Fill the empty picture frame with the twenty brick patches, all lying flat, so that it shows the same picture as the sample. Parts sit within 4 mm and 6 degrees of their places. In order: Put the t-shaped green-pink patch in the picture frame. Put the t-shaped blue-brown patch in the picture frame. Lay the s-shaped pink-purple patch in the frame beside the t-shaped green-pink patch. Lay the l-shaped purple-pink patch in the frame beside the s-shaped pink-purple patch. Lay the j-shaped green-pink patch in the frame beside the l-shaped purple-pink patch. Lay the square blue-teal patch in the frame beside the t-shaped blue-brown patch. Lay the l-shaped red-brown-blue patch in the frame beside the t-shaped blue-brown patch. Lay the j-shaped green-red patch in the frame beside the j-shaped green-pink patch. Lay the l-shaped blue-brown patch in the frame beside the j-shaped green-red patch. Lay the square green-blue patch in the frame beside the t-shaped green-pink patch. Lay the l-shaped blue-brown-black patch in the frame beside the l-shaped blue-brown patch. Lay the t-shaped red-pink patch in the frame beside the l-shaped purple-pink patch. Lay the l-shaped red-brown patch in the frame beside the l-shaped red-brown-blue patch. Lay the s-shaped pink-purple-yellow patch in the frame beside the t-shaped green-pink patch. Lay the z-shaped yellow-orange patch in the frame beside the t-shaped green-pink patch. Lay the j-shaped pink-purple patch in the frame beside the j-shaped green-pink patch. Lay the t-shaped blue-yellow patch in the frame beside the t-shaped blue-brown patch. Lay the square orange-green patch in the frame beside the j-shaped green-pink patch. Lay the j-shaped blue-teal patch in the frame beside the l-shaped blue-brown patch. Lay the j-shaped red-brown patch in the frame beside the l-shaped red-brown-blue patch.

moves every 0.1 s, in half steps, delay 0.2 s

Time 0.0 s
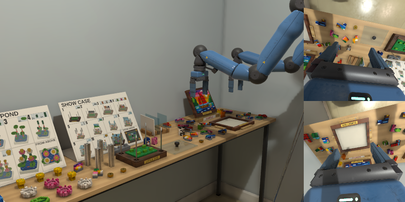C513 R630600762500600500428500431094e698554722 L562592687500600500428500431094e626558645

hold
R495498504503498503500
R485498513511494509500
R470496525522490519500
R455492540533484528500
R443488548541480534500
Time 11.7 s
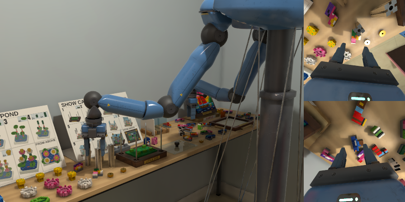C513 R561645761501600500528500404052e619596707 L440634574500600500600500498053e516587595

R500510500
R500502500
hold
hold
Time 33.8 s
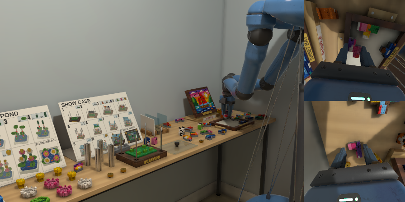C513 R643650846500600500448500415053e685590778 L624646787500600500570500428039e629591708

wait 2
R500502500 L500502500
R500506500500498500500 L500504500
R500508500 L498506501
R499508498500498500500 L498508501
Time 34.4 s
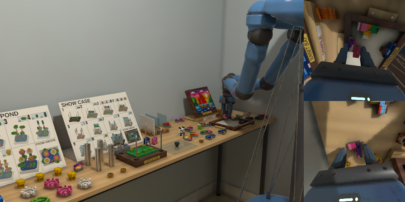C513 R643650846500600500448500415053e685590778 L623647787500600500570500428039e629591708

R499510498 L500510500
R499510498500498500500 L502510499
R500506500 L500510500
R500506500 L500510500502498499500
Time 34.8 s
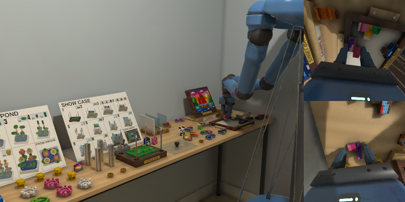C513 R643652846500600500449500414053e685590778 L623649787500600500570500428039e629591708

R500506500 L500510500
R500506500 L499510498500500500500
L500506500
L500502500
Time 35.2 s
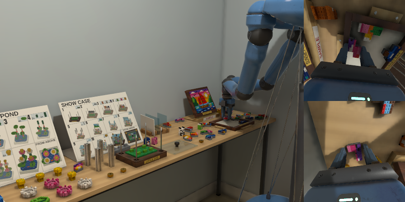C513 R643654846500600500450500413053e685590778 L623651787500600500570500429039e629591707

hold
hold
R499500498500500500478 L500498500500500500534
hold
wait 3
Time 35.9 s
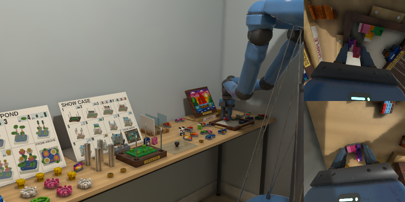C513 R643654846500600500450500413053e685590778 L623652787500600500570500429039e629591707

hold
hold
hold
R502498499500500500490
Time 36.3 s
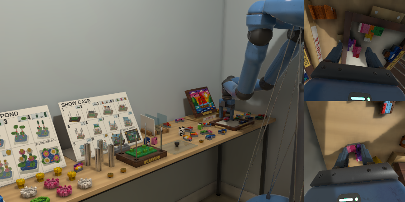C513 R643654846500600500450500413039e685590778 L623652787500600500570500429073e629591707

R502494499 L500494500
R500486500 L499486498
R500470500 L493478490500508500500
R499454498 L484472473500520500500
R494446487500510500500 L466472449500538500500
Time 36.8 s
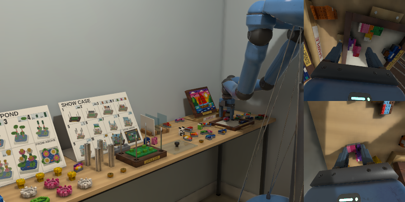C513 R643652846500600500450500413039e685590778 L623650787500600500569500428073e629592707

R488444472500522500500 L451478425500556500500
R478458446500540500500 L441482411500566500500
R466478420500560500500 L437484404498572501500
R459492404500572500500 L436488402498574501500
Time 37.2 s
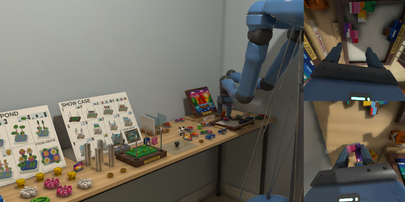C513 R641642843500600501443501418039e685591776 L616645777500600501547501412073e627596698

R456498398498578501500 L436494402498574501500
R455502396498582501500 L434498403498574501500
R457502396498582501500 L434500403498576501500
R457500396499582502500 L434500403498576501500
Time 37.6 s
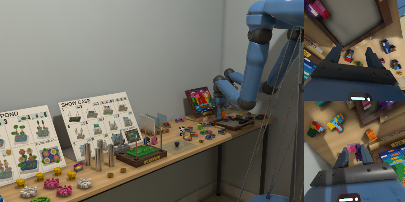C513 R633639823500600501409501458039e686595765 L602642755500600501493501400073e626601681

R455500396501582502500 L436500402498574501500
R455508396500580500500 L440506409499568502500
R458514400498578501500 L445512420501562502500
R464522413498568501500 L460524443498544501500
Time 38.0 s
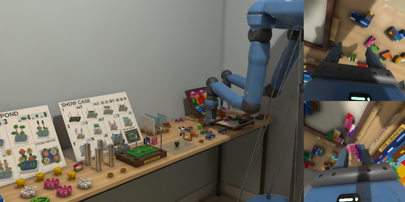C513 R623639800500600501402500519039e687598755 L587642734501600500439500420073e629602669

R472530431498556501500 L478534469498524501500
R481526458499536502500 L492532486498510501500
R491518482499516502500 L497522497
R496510495
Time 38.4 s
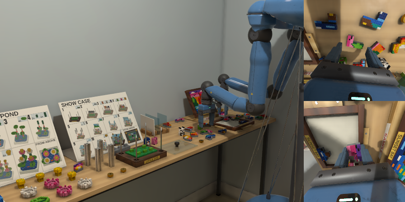C513 R614645779501600500427500568039e687599748 L579648720501600500416500446073e633603663

R500504500500502500500 L500502500
hold
R500498500
L500500500
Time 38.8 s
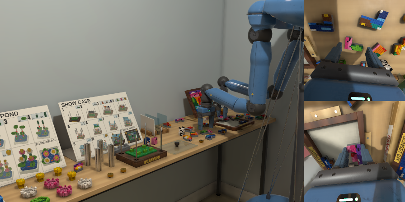C513 R614647777500600500430500571039e687599748 L578650720500600500416500446073e633603663

hold
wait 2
R501502502 L500502500500502500500
R499506502500498500500 L500506500
R499510502 L502508499
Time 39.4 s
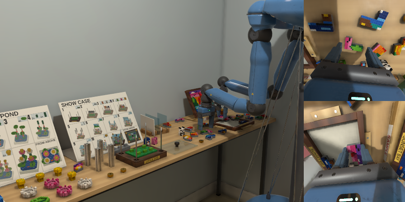C513 R614647778500600500430500571039e687599748 L578650720500600500415500447073e633603663

R500510500 L502510499
R500508500 L502510501500502500500
R500510500 L502510499
R500510500 L500508500
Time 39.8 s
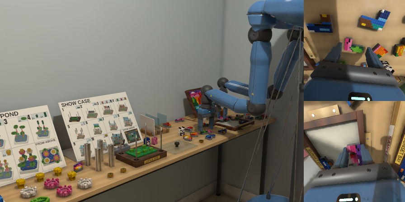C513 R613649778500600500429500570039e687599748 L579652721500600500415500447073e633603663

R502512499500502500500 L500506500
R500512500 L500506500
R500508500 L500506500
hold
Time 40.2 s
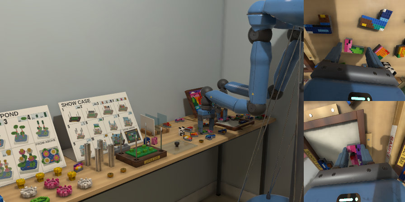C513 R614651778500600500430500571039e687599748 L579654720500600499415500448073e633603663

L500500500
R500500500
hold
R500500500500500500514 L500500500500500500478
hold
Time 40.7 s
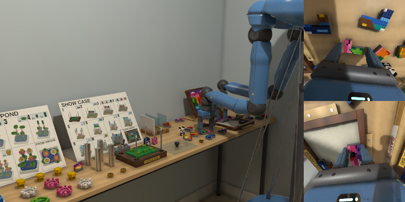C513 R613652778500600500430500571039e687599748 L579654720500600500415500448073e633603663

hold
hold
hold
hold
R500496500 L500496500
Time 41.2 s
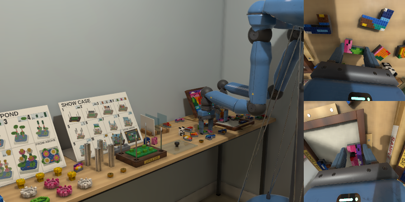C513 R613652778500600500430500571053e687599748 L579654720500600500415500448059e633603663

R500490500 L500490500500500500490
R505484503 L500478500
R514476506500502500500 L500460500
R531474514500504500500 L503446503500494500500
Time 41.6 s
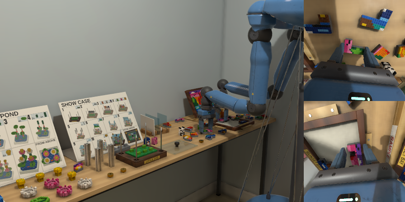C513 R614651778500600500430500571053e687599748 L579653720500600499415500448059e633603663

R557478525500504500500 L513442515500482500500
R580482533500506500500 L524450531500462500500
R592486538500508500500 L536470552501438502500
R593488540499506498500 L546488566502420501500
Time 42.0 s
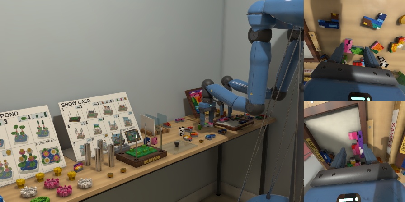C513 R623646782500600500432500573053e692600747 L580641723500600500421500439059e632603664

R591490540501506498500 L550498571502414499500
R591492540502508499500 L550502571499410498500
R593494540500508500500 L550500573501408498500
R590498538499506498500 L553500574502406499500
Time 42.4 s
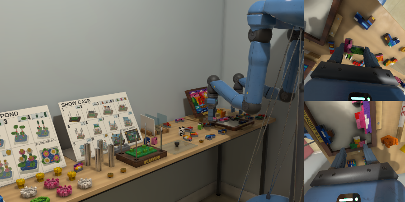C513 R646643792499600500437500577053e706602742 L592639739499600499479499402059e628602672

R583506534501506498500 L553506574502406499500
R567516528501506498500 L550514571502410499500
R539528518 L543526560502424499500
R515532508 L532534545500444500500
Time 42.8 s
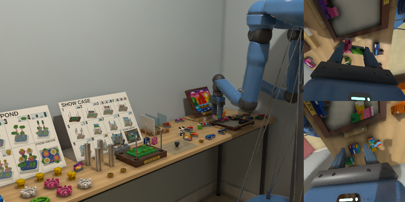C513 R663643799500600500440500580053e710603738 L602640754499600499540500408059e627601679

R505526503 L516528525502470499500
R502516499 L504518507502488499500
hold
L500500500
